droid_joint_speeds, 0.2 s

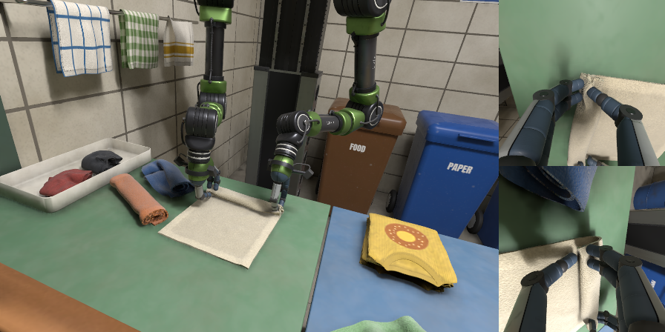R joints -23 -4 107 -3 -94 -157, 348 -83 831, -52 0 -86, -86 0 52, 13, tips 0 -16 145, 12 15 146, -12 14 146. L joints -32 -30 125 -24 -61 -143, 317 121 828, 2 0 -100, 100 0 2, 4, tips 0 16 146, 12 -5 147, -12 -5 147. Torso joints 656. Base. Camera 1011 264 1273, -86 -29 -43, -36 93 8

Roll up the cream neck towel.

[-0.16, -0.34, 0.43, -0.31, 0.54, 0.16, 0.86, 0.000, 0.005, -0.002, 0.000, 0.000, 0.000, 0.000, -0.007, -0.001, 0.00, 0.00, 0.00, 0.00, 0.00, 0.00, 1.00, 0.000, 0.000, 0.000, 0.000, 0.000, 0.000, 0.000, 0.000, 0.000, 0.000, 0.000, 0.000, 0.00]
